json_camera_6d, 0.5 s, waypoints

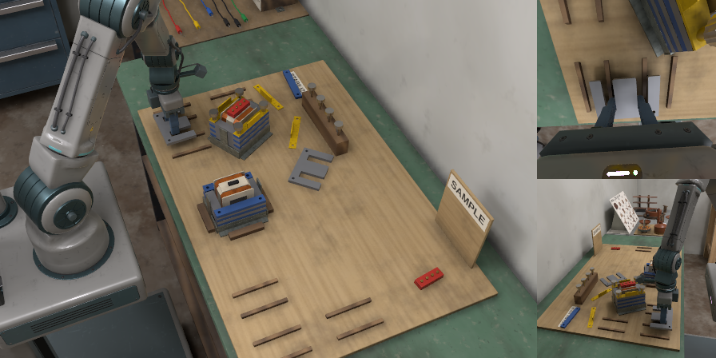R -241 -139 1571, 0 65 76, 41 69 -60, 38. Base. Camera 1138, -1 -66 -76
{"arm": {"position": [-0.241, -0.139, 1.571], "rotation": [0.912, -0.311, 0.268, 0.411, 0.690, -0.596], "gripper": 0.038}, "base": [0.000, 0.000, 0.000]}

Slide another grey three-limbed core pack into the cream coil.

{"arm": {"position": [-0.191, -0.154, 1.457], "rotation": [0.984, 0.134, -0.120, -0.180, 0.748, -0.639], "gripper": 0.000}, "base": [0.000, 0.000, 0.000]}
